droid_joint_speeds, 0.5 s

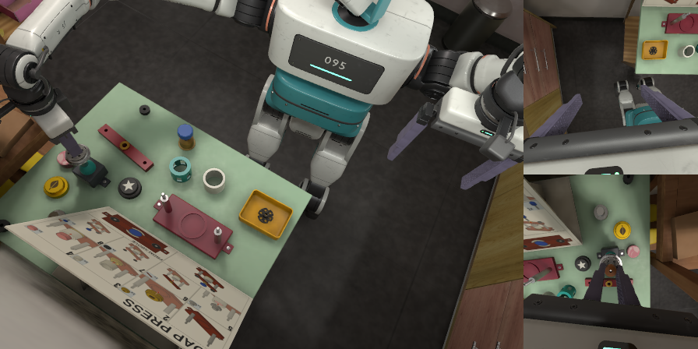R joints 121 58 -117 69 -75 95 32, 505 -475 1009, 0 0 -100, -42 -91 0, 23. L joints 157 41 -117 94 -41 107 -131, 350 225 1220, 0 0 -100, 0 -100 0, 128. Torso joints 327. Camera 745 -13 1758, -43 -5 -90, -36 92 12

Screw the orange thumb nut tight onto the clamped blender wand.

[0.07, -0.02, -0.12, 0.00, 0.06, -0.04, 1.03, 1.00, 0.00, 0.00, 0.00, 0.00, 0.00, 0.00, 0.00, 0.00, 0.000]
